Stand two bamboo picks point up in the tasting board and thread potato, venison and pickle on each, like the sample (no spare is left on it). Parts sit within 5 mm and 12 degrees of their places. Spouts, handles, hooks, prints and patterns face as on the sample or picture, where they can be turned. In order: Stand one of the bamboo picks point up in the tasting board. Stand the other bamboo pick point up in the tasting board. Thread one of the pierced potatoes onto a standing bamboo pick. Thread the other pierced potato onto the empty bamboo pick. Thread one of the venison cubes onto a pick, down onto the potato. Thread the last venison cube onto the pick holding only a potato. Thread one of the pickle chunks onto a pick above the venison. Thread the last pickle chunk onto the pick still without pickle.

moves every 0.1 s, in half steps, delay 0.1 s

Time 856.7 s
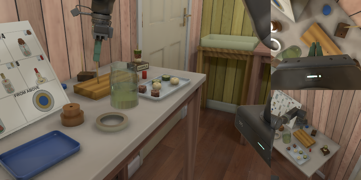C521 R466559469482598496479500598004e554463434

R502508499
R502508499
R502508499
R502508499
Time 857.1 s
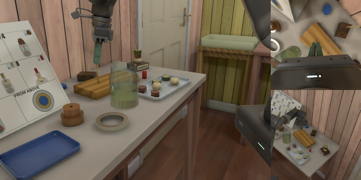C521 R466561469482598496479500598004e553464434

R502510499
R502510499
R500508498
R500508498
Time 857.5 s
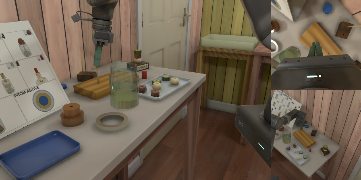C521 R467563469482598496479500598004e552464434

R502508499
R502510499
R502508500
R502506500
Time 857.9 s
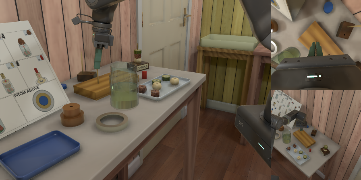C521 R467565469482598496479500598004e551465434

R502506499
R502498499
hold
hold
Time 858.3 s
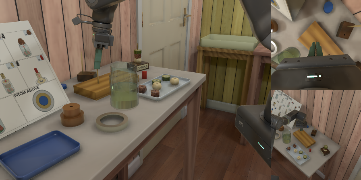C521 R467565469482598496479500598004e551465434

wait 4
R500502500
R500506500
R500508498
hold
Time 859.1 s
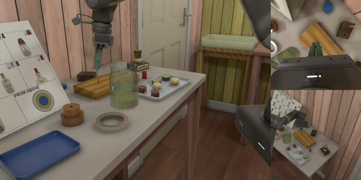C521 R467566469482598496479501598004e551465435

hold
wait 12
R500498498
hold
hold
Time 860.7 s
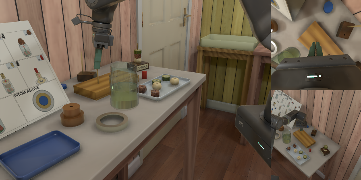C521 R466565469482598496479500598004e551465434

hold
R502498499500500500524
hold
hold
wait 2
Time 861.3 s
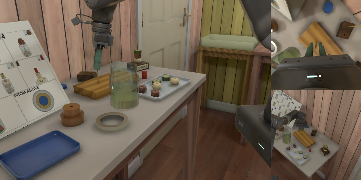C521 R466565469482598496479500598027e551465434

hold
hold
R502490500500500502500
R502474500
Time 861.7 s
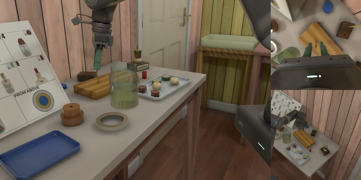C521 R466565469482598496479500598028e551465434

R502444500500508500500
R500418502500518500500
R496402509500524500500
R491402520500530498500
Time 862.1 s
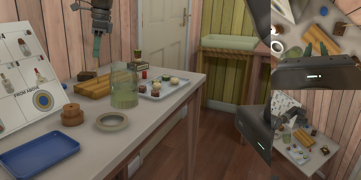C521 R466552469481598497488501599028e555462433

R478414538500530498500
R468436554500528500500
R460472570500530500500
R454506579500530498500
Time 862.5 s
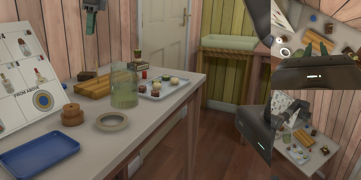C521 R460535479482598501510500599028e554463436

R455534575500528498500
R461546567500526500500
R473544551502522500500
R483538535502518500500
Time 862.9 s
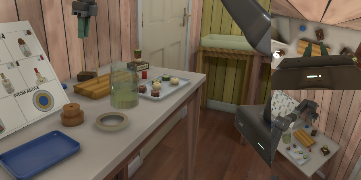C521 R451543495484599505531500595028e541477445

R491528518500512502500
R496518509500508502500
hold
R500500498
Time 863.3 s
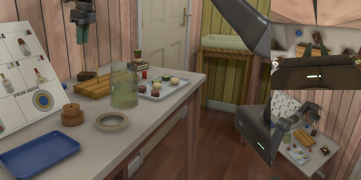C521 R449549500484598506539501592028e537483448

hold
hold
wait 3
R505512497501500502500
R505526497504500507500
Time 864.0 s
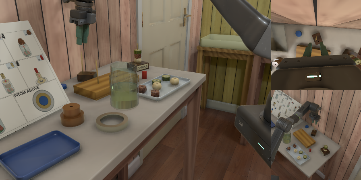C521 R448549500483598506539500592028e537483448

R502542500504500509500
R495552503502500507500
R493554504501500504500
R493548504501500502500
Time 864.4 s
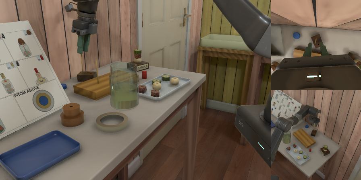C521 R448559500479597509539500592028e538482447

R495534503
R498520501
R500508500
hold
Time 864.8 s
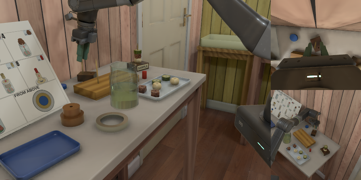C521 R447566501478597509539500592028e536485448

hold
R503498497500500500472
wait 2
R500496498
hold
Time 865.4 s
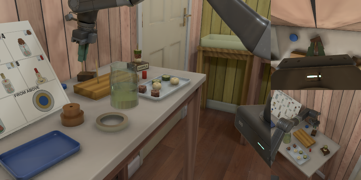C521 R447567501478597509539500592005e536486449

R502498499
R502496499
R502484499
R505470497
R507454496
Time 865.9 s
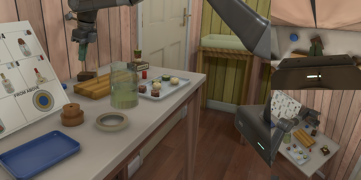C521 R446565501478597509539500592004e536485448

R514444493
R536446486499500498500
R563458479499500496500
R583476471499500496500
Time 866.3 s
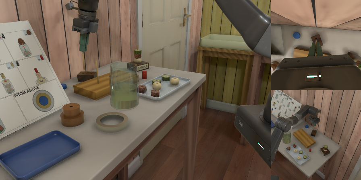C521 R450555500478597509539500592004e540479447

R593492465499500496500
R591504467497500495500
R581510471497500495500
R565514477499500496500
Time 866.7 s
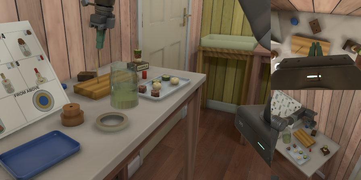C521 R469553493481598508539500592004e554465442

R550514482
R532514487499500498500
R516510494
R507506498
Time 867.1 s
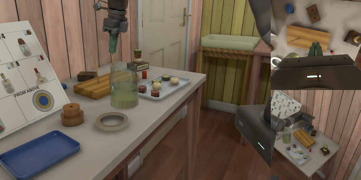C521 R480556489483598507539500592004e560460439

hold
hold
R502496499
hold
hold
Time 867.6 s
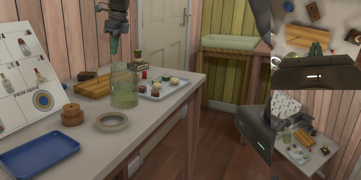C521 R481557489484598506539500592004e561460440

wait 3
R505500497
R507502496
R509504496
R509506496
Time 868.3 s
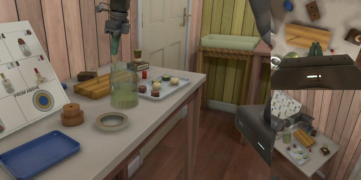C521 R481558489484598506539500592004e561460439

R507506498
R505506497
R505508497
R502510499
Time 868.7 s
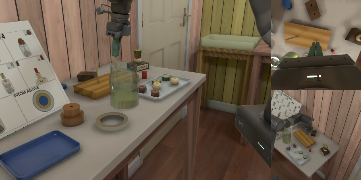C521 R482559488484598506539500592004e561459439

R502510499
R502508499
R502508499
R502508499
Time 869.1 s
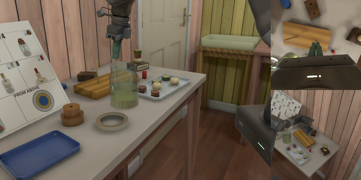C521 R482562489483598506539500592004e560460440

R500508498
R500508498
R502508499
R502508499
